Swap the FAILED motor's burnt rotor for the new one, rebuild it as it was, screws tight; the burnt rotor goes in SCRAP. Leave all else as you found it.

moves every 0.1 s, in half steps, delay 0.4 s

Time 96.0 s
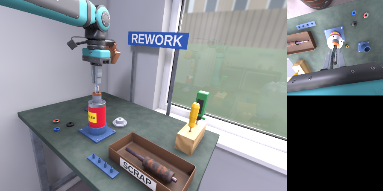C518 R455539390500600501420500560012

R498522498
R499512496
hold
hold
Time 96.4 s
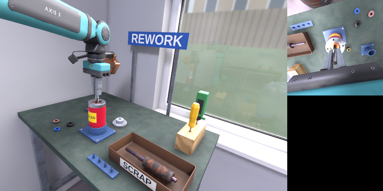C518 R455549390500600500420500560012

hold
R498492498500500500500
hold
hold
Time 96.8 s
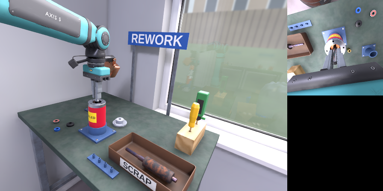C518 R455552389500600501420500560012

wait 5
R498492498500500500520
R500496498
hold
R500502498
hold
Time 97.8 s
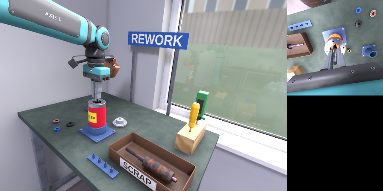C518 R454552389500600501420500560012

R498492498
R498480498
R498450498
R498414498
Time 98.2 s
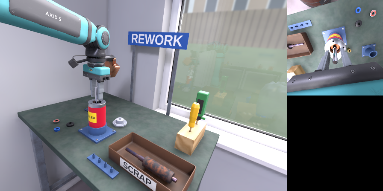C518 R455552390500600500420500560032

R492392498
R481388502
R460422508
R433472517
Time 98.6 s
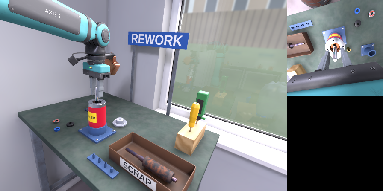C518 R455549390500600500420500560032

R414524523
R401564527500500500512
R396584528
R396594528
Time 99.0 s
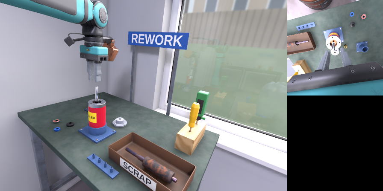C518 R451533390500600501420500560032

R396596528
R396598528
R396598528
R396598528
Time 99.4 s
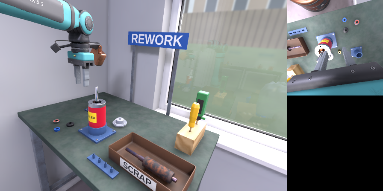C518 R436543395501600500420500560044

R397598526
R399598526
R412592523
R431578519
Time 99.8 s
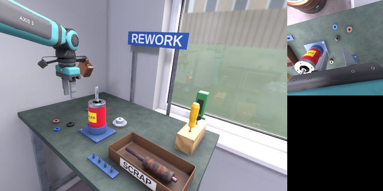C518 R420559400501600500420501560044

R455564511
R475552503
R490540500
hold
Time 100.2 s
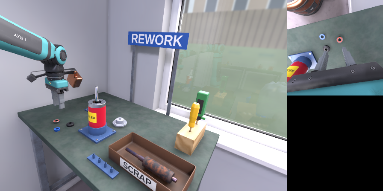C518 R405574404501600500420501560044

R498508498
hold
hold
hold
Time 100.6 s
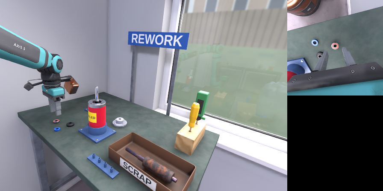C518 R401583405501600500420500560044

R498508498
R499522496
R499540496
R499548496
R499544496
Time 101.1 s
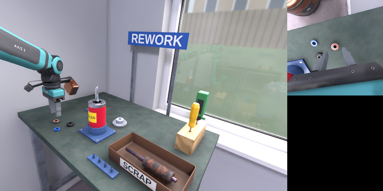C518 R401583405500600500420500560044

R498534498
R498520498
hold
hold
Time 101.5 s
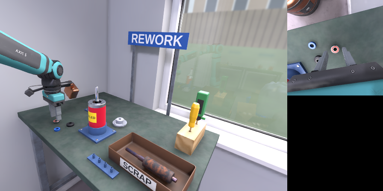C518 R401589405500600500420500560044

hold
hold
R500498498500500500460
R500498498500500500460
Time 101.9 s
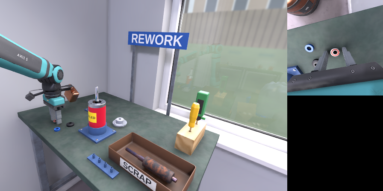C518 R401593405500600500420500560044

R500498498500500500467
hold
R498488498
R498474498
R503444496
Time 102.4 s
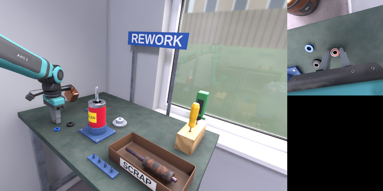C518 R401593405500600500420500560027

R511410494
R527382489
R546370483
R568372477
R585382472
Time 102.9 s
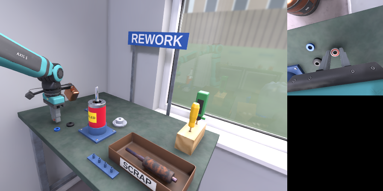C518 R401591405500600500420500560027

R598392469
R605396466498500500500
R609400465
R610400463
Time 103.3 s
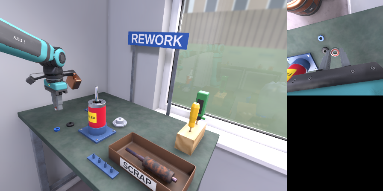C518 R407572403500600501420500560027

R610400463
R609400465
R609404465
R609410467
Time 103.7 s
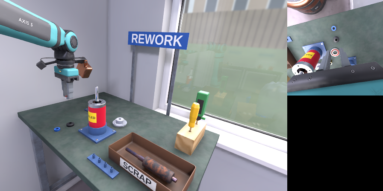C518 R422556399500600500420500560027

R596430469
R575460474
R549494481
R525520489
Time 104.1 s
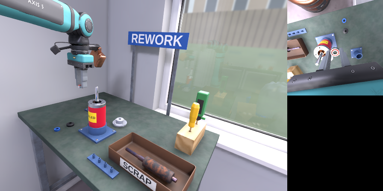C518 R440541394500600500420500560027

R509528494
R503522496
hold
hold
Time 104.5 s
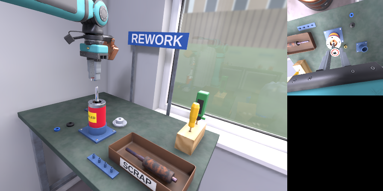C518 R453533390500600500420500560027

hold
hold
R500506498
R500516498
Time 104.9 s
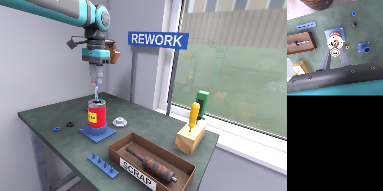C518 R454537389500600500420500560027

R500530498502500500500
R498542498
R498552498
R498560498
R500558498
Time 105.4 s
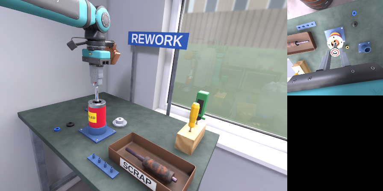C518 R455538389500600500420500560027

R500546498
hold
R498512498
hold
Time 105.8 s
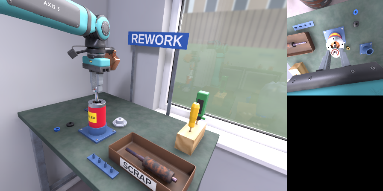C518 R455545390500600500420500560027

hold
hold
R498498498500500500510
R498498498500500500508
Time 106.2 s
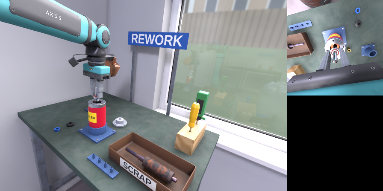C518 R455552390500600500420500560027

hold
hold
R500494498
R500490498
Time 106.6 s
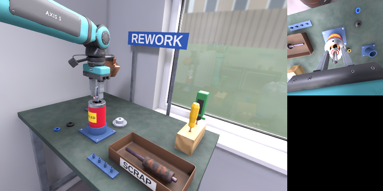C518 R455552390500600500420500560037

R500486498
R499482496
R499484496
hold
hold
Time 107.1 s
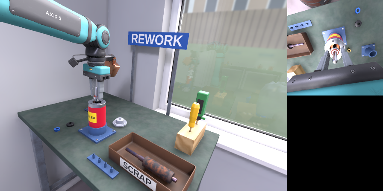C518 R455551390500600500420500560035

hold
R498496498500500500481
hold
hold
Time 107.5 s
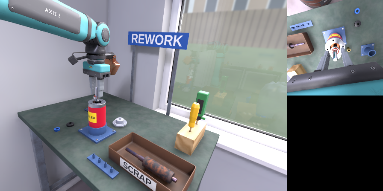C518 R455549389500600500420500560035

hold
R500502498
R500510498
R500522498
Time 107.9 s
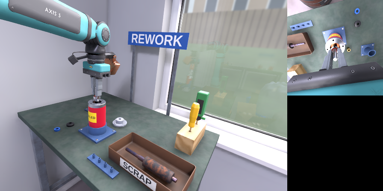C518 R454549390500600500420500560016

R498530498
R498538498
R498550498
R500552498
hold
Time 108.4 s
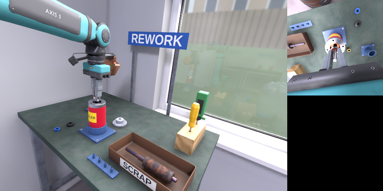C518 R455550390500600500420500560016

hold
hold
R498516500
R498498500
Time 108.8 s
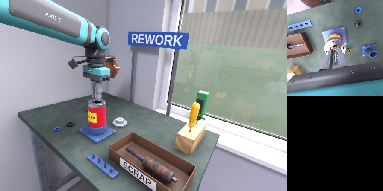C518 R455553390500600501420500560016

R498460500
R498422498500502500500
R499392496500504500500
R502390498500508500500
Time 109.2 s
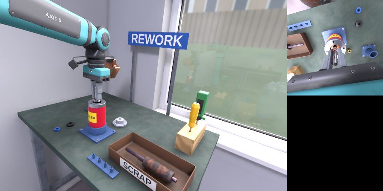C518 R455553389500600501420500560016

R516430511500516500500
R531476527500522500500
R547526542500532500500
R557560550500540500500
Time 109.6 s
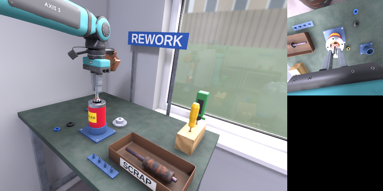C518 R455543390500600500420500561016

R560584555500546500500
R560592555500548500538
R561596553502550500500
R559600553502550498500
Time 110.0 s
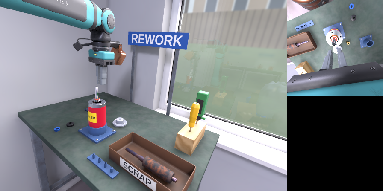C518 R459539394500600500429500570016

R554604548500550498500
R547608542500548498500
R535612530500548500500
R521610517500544500500
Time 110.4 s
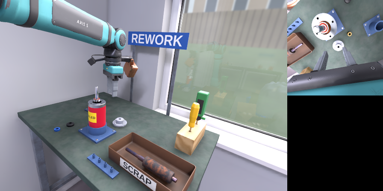C518 R469554403499600500449500586053

R509594506500534500500
R502570500
R500542498
R498520498
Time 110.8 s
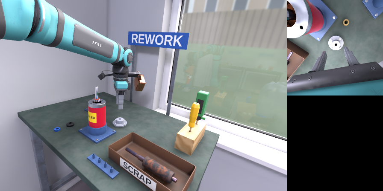C518 R476571410500600500474500597054

hold
hold
hold
R498504498502502498500
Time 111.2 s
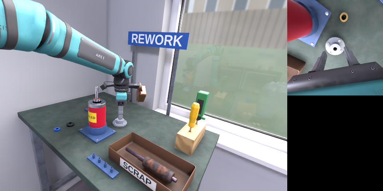C518 R477583411500600500485500599054

R498514498
R498524498
R498530498500500500500
R500528498
R500522498
